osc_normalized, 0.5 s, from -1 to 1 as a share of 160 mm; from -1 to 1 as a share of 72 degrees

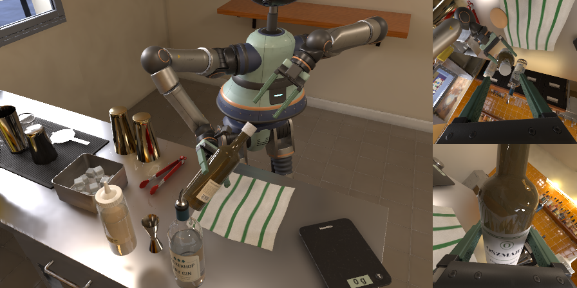R 509 -381 160, 99 -15 2, -13 -70 70, 76. L 446 -206 319, 18 -73 -66, 71 56 -43, 60. Camera 1181 -593 821, -75 24 -61, 32 95 -2

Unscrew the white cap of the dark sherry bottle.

[-0.005, -0.005, 0.008, 0.000, 0.000, 0.000, -0.65, -0.004, 0.002, 0.002, 0.000, 0.000, 0.000, -0.50]
